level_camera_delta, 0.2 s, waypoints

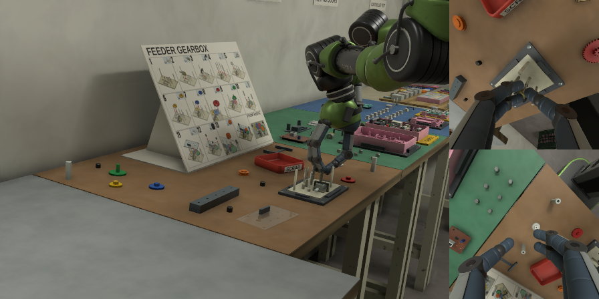R 326 274 1502, 1 100 0, 25 -1 -97, 31, tips 0 -25 146, 12 23 147, -12 23 146. L 245 338 1250, -23 94 -24, 95 27 15, 1, tips 0 9 145, 12 -9 147, -12 -8 146. Base. Camera 391, 2 25 97, 100 -9 0

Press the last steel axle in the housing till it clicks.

R500500500500500500501t500500500i500500500m500500500 L500500500500500500506t500502500i500497500m500498500 B500500500
